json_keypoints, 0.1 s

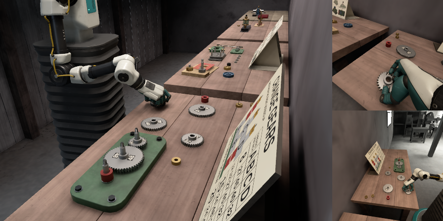R 418 -171 868, 0 44 -90, 100 1 0, 24, tips 17 20 106, 17 74 107, 6 44 74, -10 40 66, -21 40 59. Base. Camera 709 -1219 1354, -21 87 -44, 97 22 -3
{"arm": {"points": [418.6, -223.4, 975.9, 396.2, -170.9, 868.1, 440.6, -170.6, 868.2], "thumb": [16.8, 19.5, 106.1], "index": [16.6, 74.3, 107.3], "middle": [6.4, 43.5, 73.9], "ring": [-9.8, 40.3, 66.0], "little": [-21.0, 39.5, 59.4]}, "base": [0.0, 0.0, 0.000]}

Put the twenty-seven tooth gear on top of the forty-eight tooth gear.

{"arm": {"points": [418.3, -223.4, 974.8, 399.0, -170.8, 867.0, 437.0, -170.5, 867.0], "thumb": [16.8, 23.5, 106.1], "index": [16.6, 69.4, 107.3], "middle": [6.5, 43.6, 73.7], "ring": [-9.9, 40.3, 66.0], "little": [-20.7, 39.6, 59.4]}, "base": [0.0, -0.1, 0.000]}
